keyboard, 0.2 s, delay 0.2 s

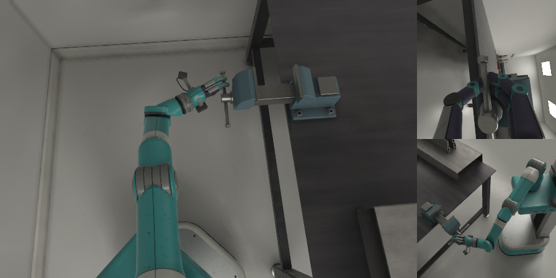R 51 805 425, 84 12 53, 18 -98 -6, 1, tips 0 -9 123, 10 8 123, -10 4 121. Camera 1582, 1 96 29, 100 -1 0

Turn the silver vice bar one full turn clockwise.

> a4 s1 z3 thumb 0 -8 3 index 0 6 1 middle 0 4 1
